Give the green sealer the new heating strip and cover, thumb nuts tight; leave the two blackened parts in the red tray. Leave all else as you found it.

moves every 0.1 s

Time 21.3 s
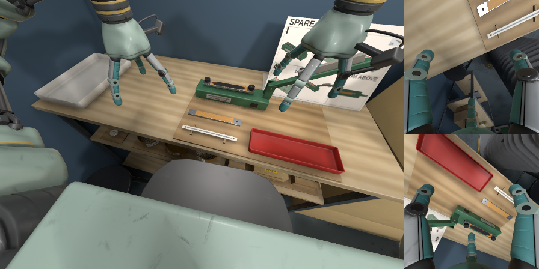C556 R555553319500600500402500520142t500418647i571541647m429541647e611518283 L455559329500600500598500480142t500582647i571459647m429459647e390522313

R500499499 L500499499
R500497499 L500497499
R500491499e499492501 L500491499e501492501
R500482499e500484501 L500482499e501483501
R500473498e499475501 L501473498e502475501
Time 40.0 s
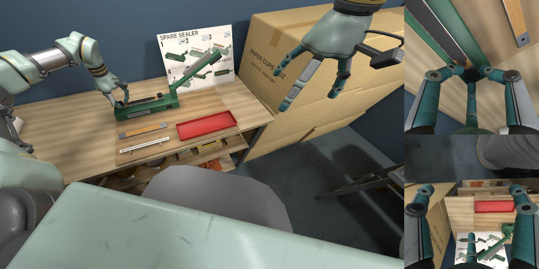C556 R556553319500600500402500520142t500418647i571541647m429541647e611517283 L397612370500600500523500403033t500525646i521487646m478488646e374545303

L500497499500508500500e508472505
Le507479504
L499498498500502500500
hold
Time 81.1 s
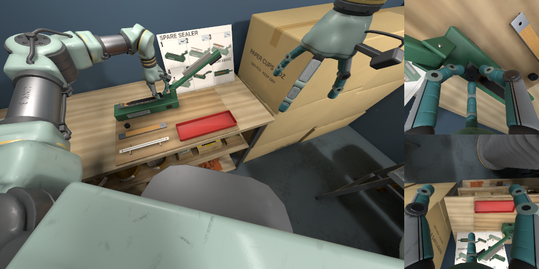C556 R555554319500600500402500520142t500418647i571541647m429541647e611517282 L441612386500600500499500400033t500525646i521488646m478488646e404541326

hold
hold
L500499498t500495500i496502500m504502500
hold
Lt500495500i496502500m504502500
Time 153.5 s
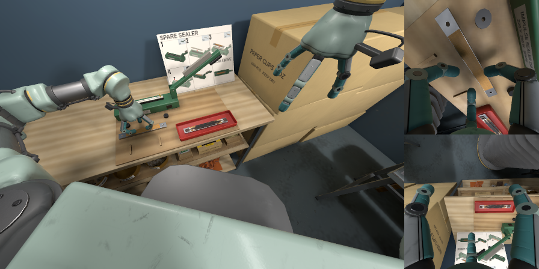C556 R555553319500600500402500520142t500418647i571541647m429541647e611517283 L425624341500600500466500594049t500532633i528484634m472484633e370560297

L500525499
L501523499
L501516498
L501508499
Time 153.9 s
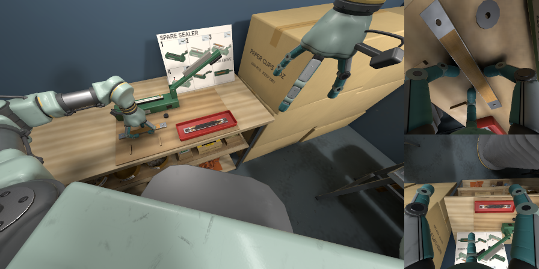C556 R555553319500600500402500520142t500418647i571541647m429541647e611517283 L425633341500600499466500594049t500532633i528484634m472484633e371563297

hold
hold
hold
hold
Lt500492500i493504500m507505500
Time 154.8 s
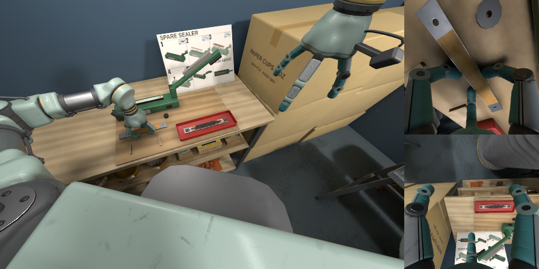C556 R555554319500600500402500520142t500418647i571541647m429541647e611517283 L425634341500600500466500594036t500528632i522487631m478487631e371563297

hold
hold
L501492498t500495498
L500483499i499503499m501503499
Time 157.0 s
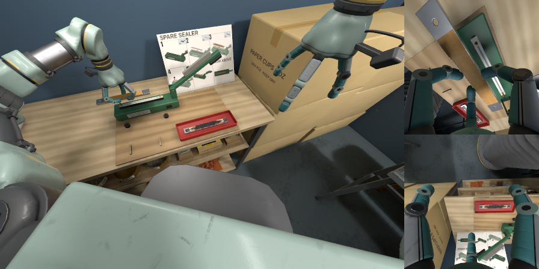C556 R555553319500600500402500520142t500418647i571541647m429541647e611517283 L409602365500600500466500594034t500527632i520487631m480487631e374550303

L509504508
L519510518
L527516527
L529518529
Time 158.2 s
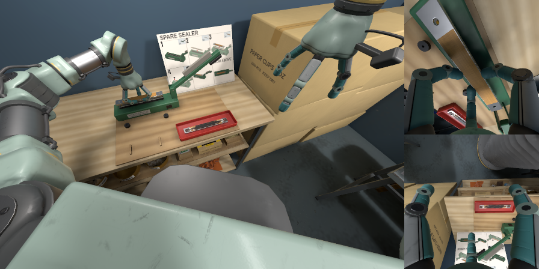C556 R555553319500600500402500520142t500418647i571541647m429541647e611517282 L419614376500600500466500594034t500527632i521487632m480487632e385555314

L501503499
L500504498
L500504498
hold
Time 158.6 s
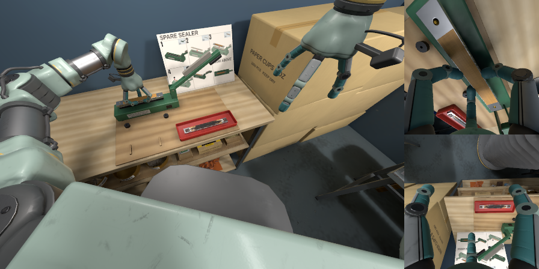C556 R555553319500600500402500520142t500418647i571541647m429541647e611517282 L419616376500600500466500594034t500527632i521487632m480487632e385556314

L501501499
hold
hold
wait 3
L501503499
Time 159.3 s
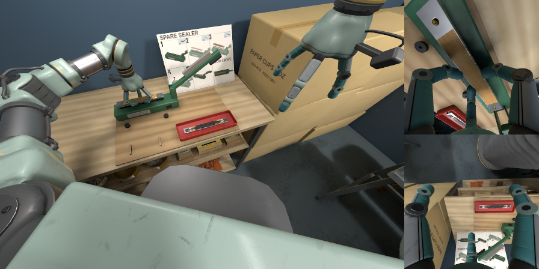C556 R555553319500600500402500520142t500418647i571541647m429541647e611517282 L419616376500600500466500594034t500527632i521487632m480487632e385557314

L501507499
L501508498
hold
hold
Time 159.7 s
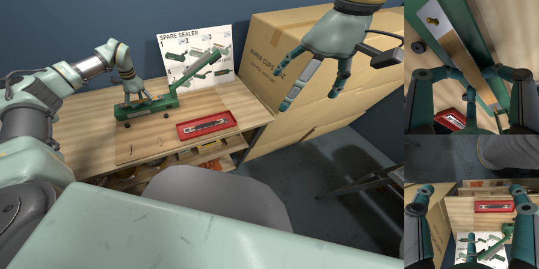C556 R555553319500600500402500520142t500418647i571541647m429541647e611517282 L419619376500600500466500594034t500527632i521487632m480487632e385558313

L500499499
hold
hold
hold
Lt500498499i500502499m500502499
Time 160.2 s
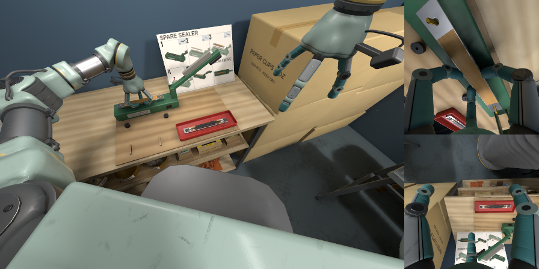C556 R555553319500600500402500520142t500418647i571541647m429541647e611517283 L419619376500600500466500594034t500527632i521487632m480487632e385558314

Lt500501500i499500500m501500500
Lt500501500i501499500m499499500
Lt500502500i503499500m497499500
Lt500504500i505498500m495498500
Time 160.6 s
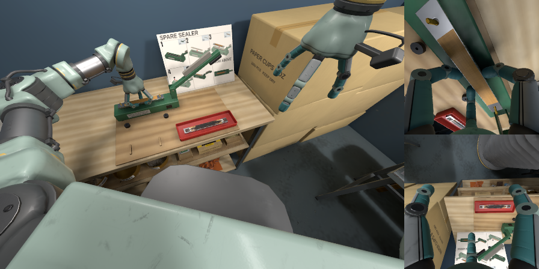C556 R555553319500600500402500520142t500418647i571541647m429541647e611517283 L419619376500600500466500594038t500530632i522486632m478486632e385558314

L501496498t500504500
L501484498t500502500i503498500m496498500
L499471496i502499500
L493467486
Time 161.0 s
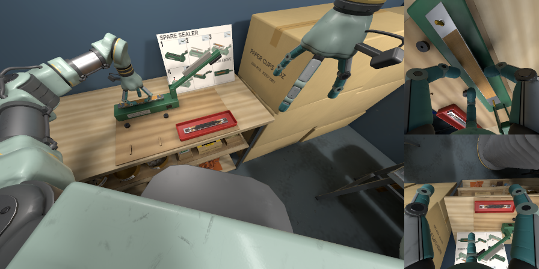C556 R555553319500600500402500520142t500418647i571541647m429541647e611517282 L419613375500600500466500594046t500532632i526484632m474484632e385556313

L485473473i501500501m499500501
L480483465
L480491465t500499500
L486497476
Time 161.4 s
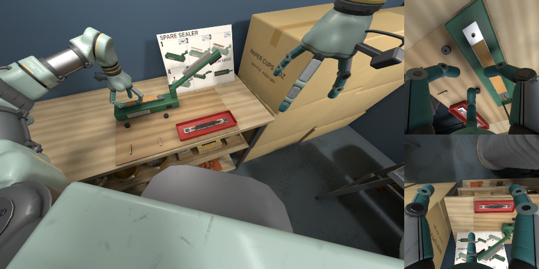C556 R555553319500600500402500520142t500418647i571541647m429541647e611517283 L413608365500600500466500594047t500532632i527484633m473484633e376553305

L494499487
hold
hold
hold
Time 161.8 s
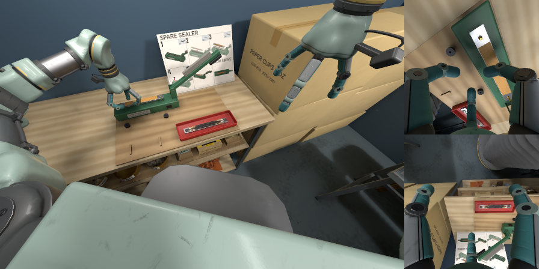C556 R556554319500600500402500520142t500418647i571541647m429541647e611517282 L412608363500600500466500594046t500531632i527484633m473484633e374553303

Li501500500m499500500
Lt500506505i506497505m494497505
Lt500519513i519489513m481489513
Lt500538515i529483514m471483514
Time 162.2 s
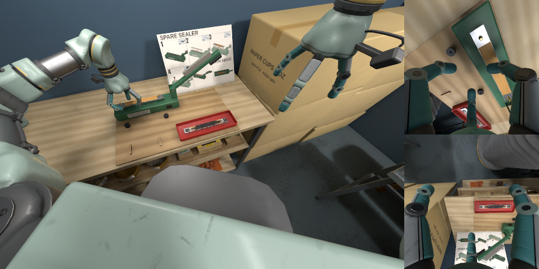C556 R555553319500600500402500520142t500418647i571541647m429541647e611517283 L412608363500600500466500594073t500544642i539478642m461478642e374553303

Lt500540509i533481509m467481509
Lt500530501
Lt500515498i516491499m484491499
hold
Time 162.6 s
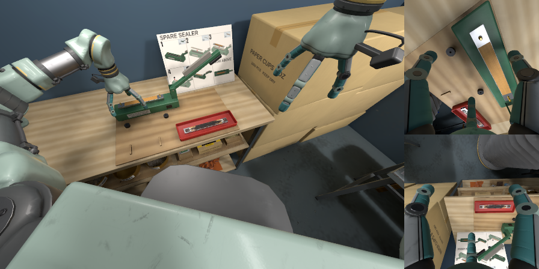C556 R555553319500600500402500520142t500418647i571541647m429541647e611517283 L412608363500600500466500594142t500581647i569460647m431460647e374553303

Lm496498499
L500498498500498500500t500495500i497502499m503502499
L496498491500489500500t500485500i489506500m510506500
L490499482500477500500t500487500
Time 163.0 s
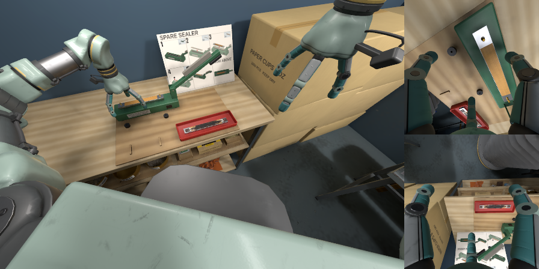C556 R555554319500600500402500520142t500418647i571541647m429541647e611517282 L411608362500600500460500591130t500571647i564464647m436463647e374553302

L484501472500462500500t500491499i491505499m509505499
L481504466500451500500t500495499i491505499m509505499
L483513469500445500500t500496500i491505500m509505500
L488521477500446500500t500496500i490506500m510506500
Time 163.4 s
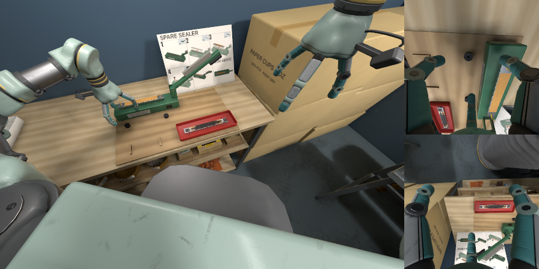C556 R555553319500600500402500520142t500418647i571541647m429541647e611517283 L405611352500600500416500555108t500564647i553470647m447469647e367555293

L494524487500455500500t500494500i489506500m511506500
L498521494500467500500t500493500i490506500m510506500
L500513498500481500500t500492500i490506500m510506500
L501507499500490500500t500492500i490506500m510506500
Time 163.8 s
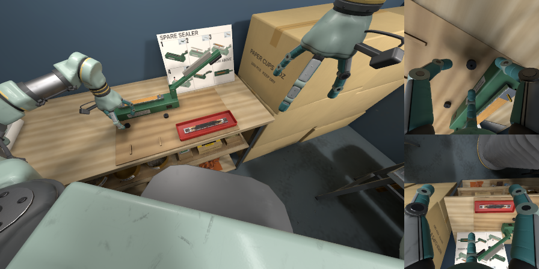C556 R556554319500600500402500520142t500418647i571541647m429541647e611517283 L404618350500600500402500520084t500555646i541477647m459476647e365558290

Lt500492500i490506500m510506500
Lt500492500i490506500m510506500
Lt500489500i490506500m510506500
Lt500488500i490506500m510506500
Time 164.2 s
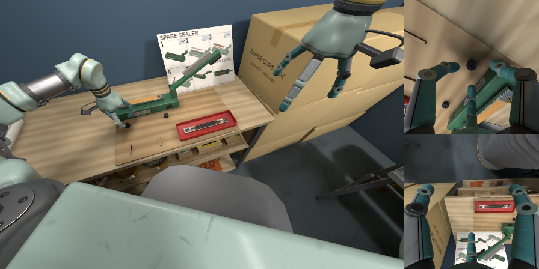C556 R556553319500600500402500520142t500418647i571541647m429541647e611517283 L404619350500600500402500518058t500544647i529484647m471483647e365558290

Lt500488500i495502500m505503500
Lt500488500i496502500m504502500
Lt500494500i499501500
Lt500498499i493504498m507504498
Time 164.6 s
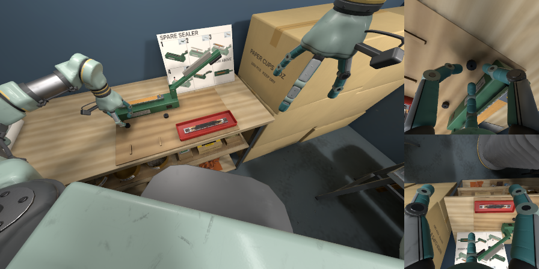C556 R556553319500600500402500520142t500418647i571541647m429541647e611517283 L404619350500600500402500518042t500532647i524486647m476486647e365558290

Lt500497500i499501500m501501500
Li498501499m502501499
Lt500494499i495503498m505503498
L500499499t500501500i501499500m499499500
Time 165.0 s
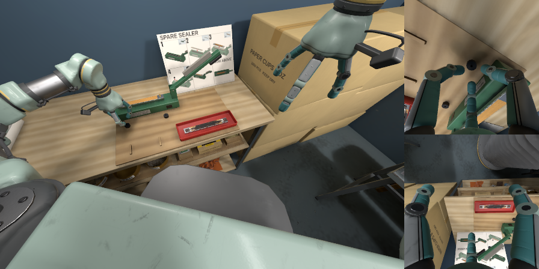C556 R556553319500600500402500520142t500418647i571541647m429541647e611517283 L404619350500600500402500518032t500527646i519489645m480489645e365558290

L500504498t500499500i503498501
L500510497
L500516497m498499501
L500518498
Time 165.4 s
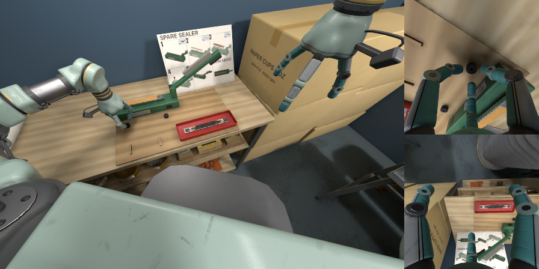C556 R556553319500600500402500520142t500418647i571541647m429541647e611517283 L403623349500600500402500518038t500527646i523487646m477487646e365559290

L501518499
L501516499
L501511499
hold
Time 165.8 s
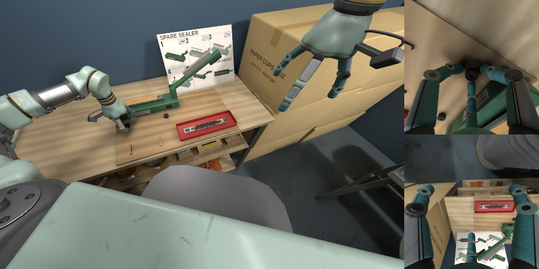C556 R556554319500600500402500520142t500418647i571541647m429541647e611517283 L403629349500600500402500518038t500527646i523486646m477487646e366561290

hold
L501499499
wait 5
Lt500496500i496502500m504502500
hold
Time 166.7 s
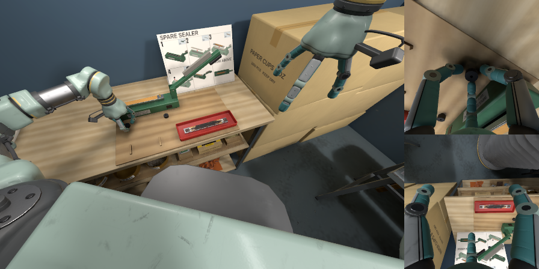C556 R556553319500600500402500520142t500418647i571541647m429541647e611517283 L403629349500600500402500518034t500525646i522487646m478487647e366561290

Lt500496500i496502500m504502500
Lt500496500i496502500m504503500
Lt500496500i496502500m504503500
Lt500496500i496502500m504503500
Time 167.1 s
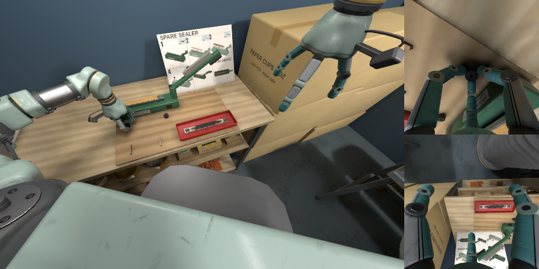C556 R556553319500600500402500520142t500418647i571541647m429541647e611517283 L403629349500600500402500518024t500520646i518490647m483490647e366561290

Lt500496500i496503500m505502500
Lt500499500i497502499m503502499
Lt500494497i491505495m509505495
L501497498t500489494i485508491m515509491
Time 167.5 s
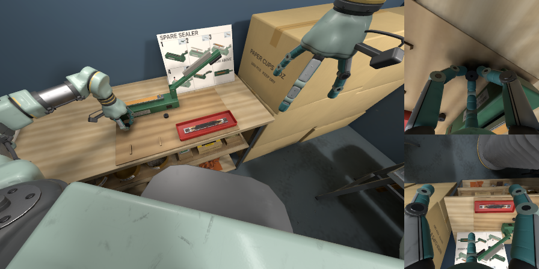C556 R556553319500600500402500520142t500418647i571541647m429541647e611517283 L403629350500600500402500518021t500519646i516491646m485491646e366561290

L501491498t500488494i484509491m516509491
L501482499i485508492
L500474499
L500469499500497500500e501488504
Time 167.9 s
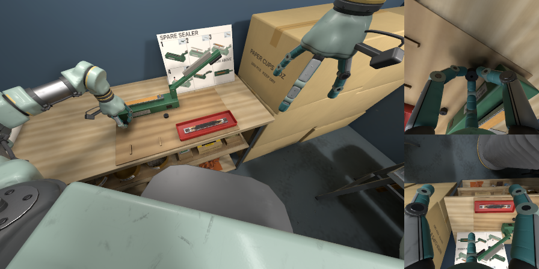C556 R556553319500600500402500520142t500418647i571541647m429541647e611517283 L403623349500600500402500518020t500519646i516491646m485491646e366560290

L500468499499481500500m515509491
L501467499499462500500
L501468500500448500500
L500468502500442501500
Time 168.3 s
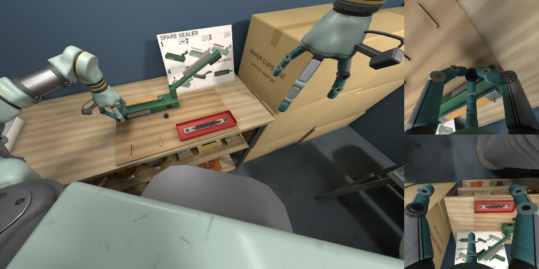C556 R556554319500600500402500520142t500418647i571541647m429541647e611517283 L403613350500600500404500473020t500519646i516491646m485492646e365557290

L498470507500440500500
L496473512500439500500
L494479519500438500500
L492484526500439500500
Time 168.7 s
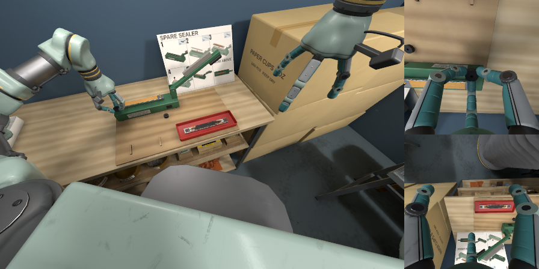C556 R556554319500600500402500520142t500418647i571541647m429541647e611517283 L402604355500600500447500415020t500519646i516491646m485492646e367556293

L489490534500440500500
L488495537500444500500
L489497533500453501500m514509492
L492498525500465501500
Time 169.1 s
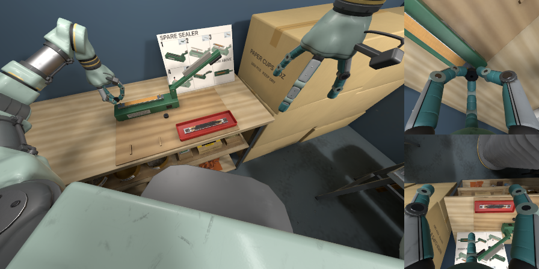C556 R555554319500600500402500520142t500418647i571541647m429541647e611517283 L397603367500600499509499400020t500519646i516491646m485492646e373557301

L495498515501480501500
L498498506501491500500
hold
hold
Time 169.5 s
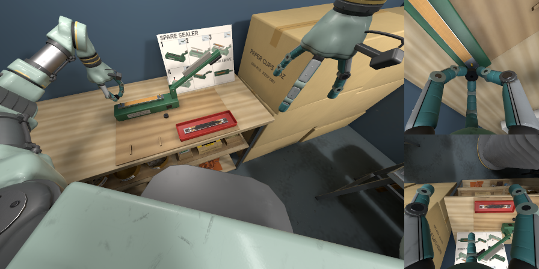C556 R555554319500600500402500520142t500418647i571541647m429541647e611517283 L396603370501600500522500402020t500519646i516491646m485492646e375558304

hold
hold
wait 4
L501507498500493501500e504510503
L501515499500487501500e507524503
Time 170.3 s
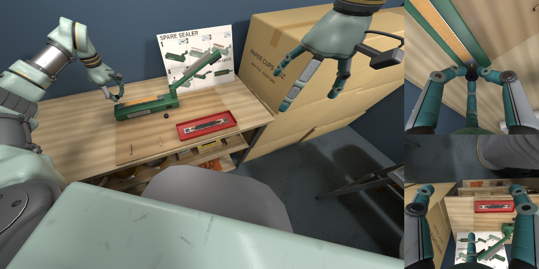C556 R555554319500600500402500520142t500418647i571541647m429541647e611517283 L396604370500600500525500403020t500519646i516491646m485492646e375558304

L501519498500487500500e508530503
L500517499500491500500e508527502
L500513498500494500500e507521502
L500511498500496500500e506516502
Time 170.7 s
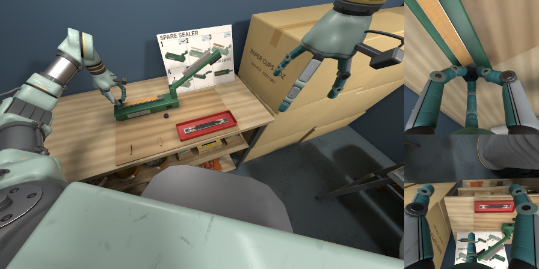C556 R555554319500600500402500520142t500418647i571541647m429541647e611517282 L396610370500600500536500407020t500519646i516491646m485492646e377567304

L501507498500497500500i485507492m513510492e505511502
L501504499
hold
hold
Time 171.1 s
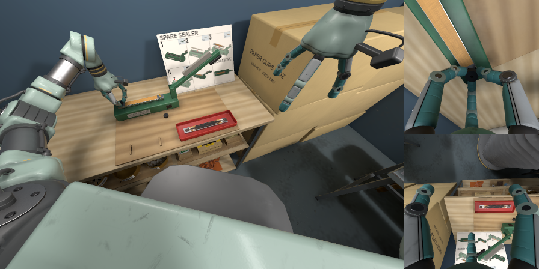C556 R555553319500600500402500520142t500418647i571541647m429541647e611517283 L396612370500600500538500408020t500519646i516491646m485492646e378570304

hold
L501500499500524500500
L501500499500548500500
L501500499500566500500e496484500
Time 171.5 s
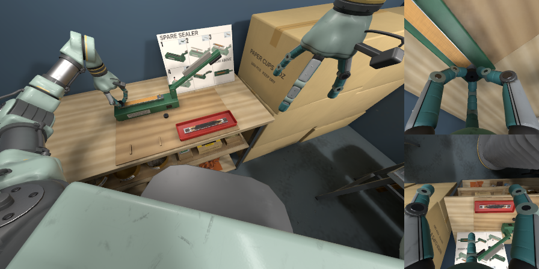C556 R555553319500600500402500520142t500418647i571541647m429541647e611517283 L396612370500600500506500400020t500519646i515490645m484493646e377569304

L501500499500571500500e495480499
L501500499500572500500
L501500499500572500500t500488495i487508493m515507492
L501501499500572500500
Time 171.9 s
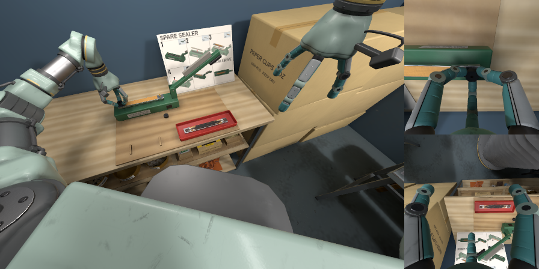C556 R555554319500600500402500520142t500418647i571541647m429541647e611517283 L396612370500600499428499430020t500519646i515491645m484493646e376562304

L501500499500572500500
L501500499500572500500
L501500498500572500500
L501500498500573500500
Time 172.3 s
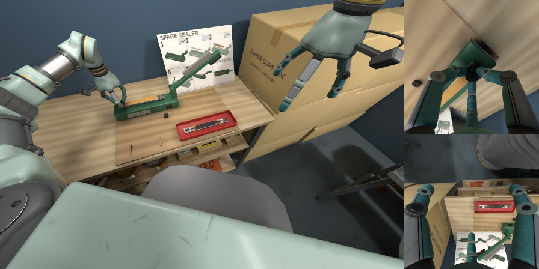C556 R555554319500600500402500520142t500418647i571541647m429541647e611517283 L397612370499600500400499509020t500519646i515491645m485492646e375559303

L501500498500573500500
L501500498500572500500
L501500498500572500500
L501501498500572500500i487509493
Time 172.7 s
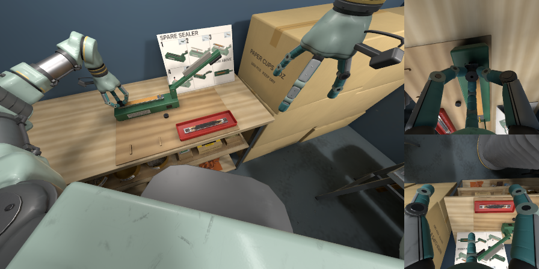C556 R555554319500600500402500520142t500418647i571541647m429541647e611517283 L397612370499600500442499582020t500519646i515491645m485492646e374556303

L501500498500572500500
L500500498500572500500
L500500498499573500500
L500500498499573500500
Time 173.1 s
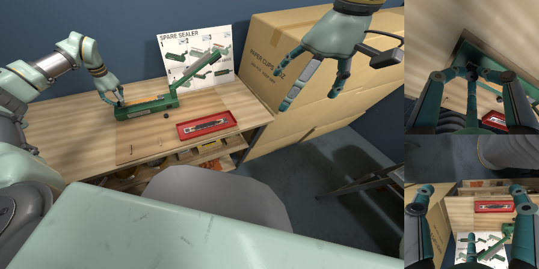C556 R555554319500600500402500520142t500418647i571541647m429541647e611517283 L396612370500600500525500597020t500519646i516491646m485492646e374553302

L500501498500572500500
L500500498500572500500
L500500498500572500500
L500501499500572500500
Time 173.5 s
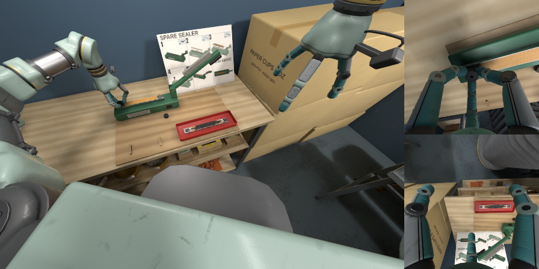C556 R555554319500600500402500520142t500418647i571541647m429541647e611517283 L396612370500600500590500544020t500519646i516491646m485492646e373551302

L500501499500572500500
L500500499500572500500
L500500499500572500500
L500501499499572500500
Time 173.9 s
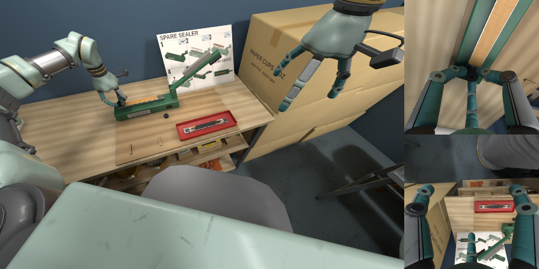C556 R555554319500600500402500520142t500418647i571541647m429541647e611517283 L396612370500600500592500461020t500519646i516491646m485492646e373549302

L501501499500569500500
L501500499500552501500
L501500499500531500500
L501500499500516500500
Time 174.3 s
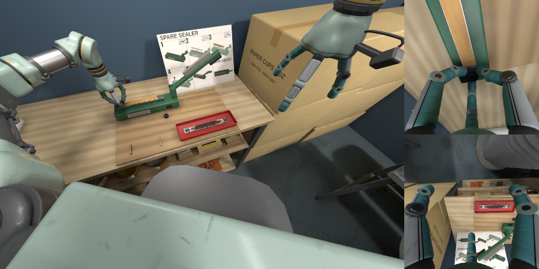C556 R555554319500600500402500520142t500418647i571541647m429541647e611517283 L396612370500600500557500418020t500519646i516491646m485492646e374548303

L500501499500511500500
L500500498500510500500
L500500498500509500500
L500500499500509500500
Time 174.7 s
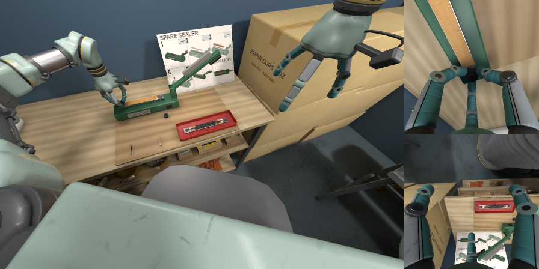C556 R555554319500600500402500520142t500418647i571541647m429541647e611517283 L396612370500600500547500412020t500519646i516491646m485492646e374548303

L501501499500509500500
L501500499500509500500
L501500499500509500500
L500500499500509500500
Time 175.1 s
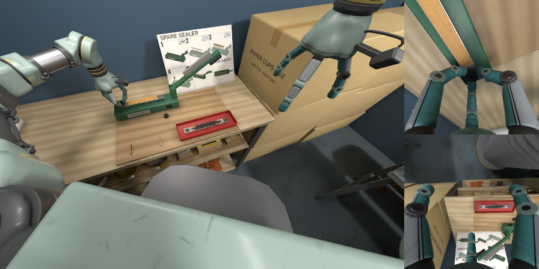C556 R555554319500600500402500520142t500418647i571541647m429541647e611517283 L396612370500600500537500407020t500519646i516491646m485492646e374547303

L500500499500509501500
L500500498500509501500
L501501499500509500500
L503501499500510500500e505487504
